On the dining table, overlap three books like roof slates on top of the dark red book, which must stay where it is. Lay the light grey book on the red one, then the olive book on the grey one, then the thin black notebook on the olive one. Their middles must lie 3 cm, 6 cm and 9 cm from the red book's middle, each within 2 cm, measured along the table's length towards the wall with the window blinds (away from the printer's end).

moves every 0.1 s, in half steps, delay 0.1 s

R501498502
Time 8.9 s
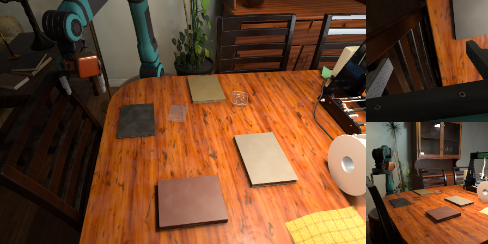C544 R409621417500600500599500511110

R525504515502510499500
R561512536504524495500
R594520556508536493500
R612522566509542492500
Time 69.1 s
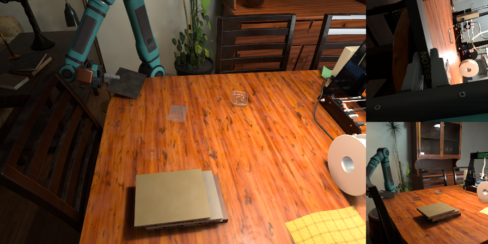C544 R415658496596524513525403496012

R531416454497522499500
R541422436498528497500
R552440420497536495500
R559462404497542495500
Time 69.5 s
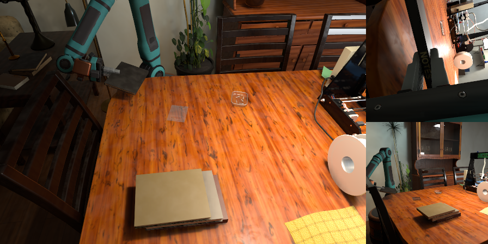C544 R420644488597524502524403494012

R566478396494546494500
R569488389495548496500
R570492386495550496500
R567494386495550496500
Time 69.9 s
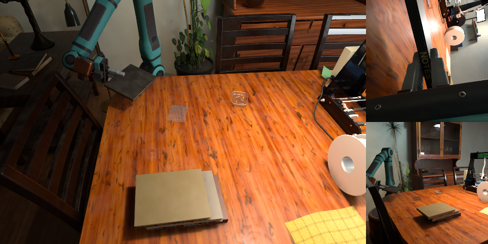C544 R430641472595522480521403491012

R565492387495548496500
R562494386495546496500
R560494383495544496500
R558494379495542496500
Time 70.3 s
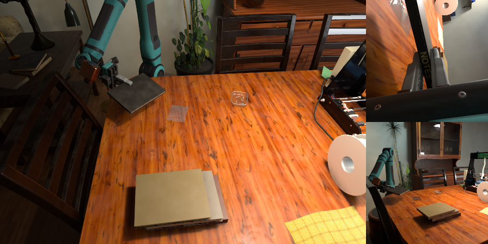C544 R441640453587520454516402488012

R556494376495540496500
R555494374495538496500
R553494370496534498500
R550494370498532497500
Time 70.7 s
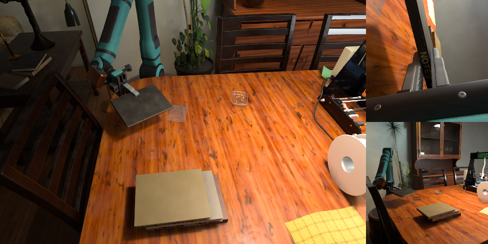C544 R451640432574517435511401487012

R549494368498528497500
R547496365496526498500
R548496362496524498500
R547496360496524498500
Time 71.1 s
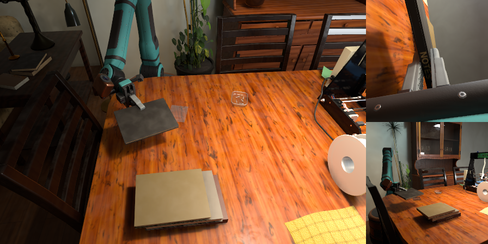C544 R459639410563515423507401486012

R548494362496524498500
R546494363497524499500
R546494363497524499500
R546494363496524498500
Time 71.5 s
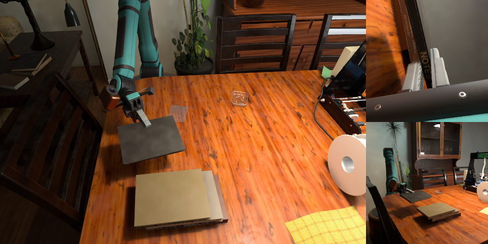C544 R468639384550514415504401487012

R545498368496522498500
R542506379496520498500
R536520400497514499500
R527534424
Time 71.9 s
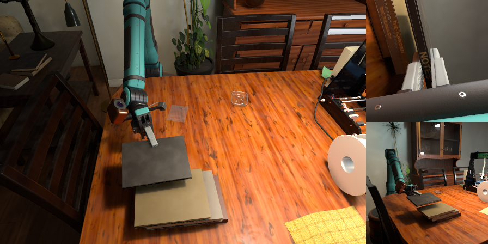C544 R475639364540512409502401487012

R517542450
R508538474500502500500
R504526491
R502512499
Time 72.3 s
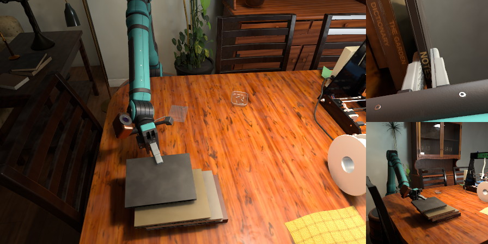C544 R478645354537512408501401487012

R501502502497500499500
hold
hold
hold
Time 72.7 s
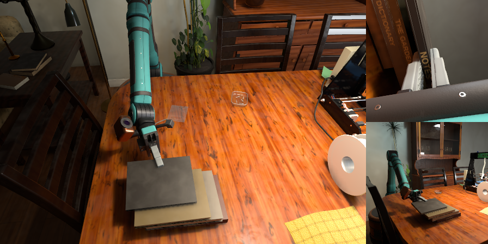C544 R479647353537512408501401487012

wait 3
R498496501
hold
hold
R499496503500500500540
R499496503500500500540
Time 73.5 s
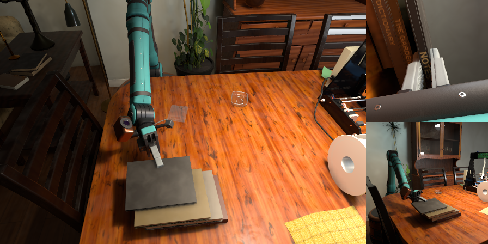C544 R479647353537512408501401488012

R499496503500500500540
R499496503500500500530
hold
hold
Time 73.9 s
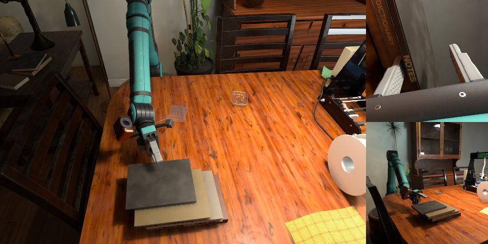C544 R478647353537512408501401487065

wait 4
R498498520
R495498554
R497484569
R503462556
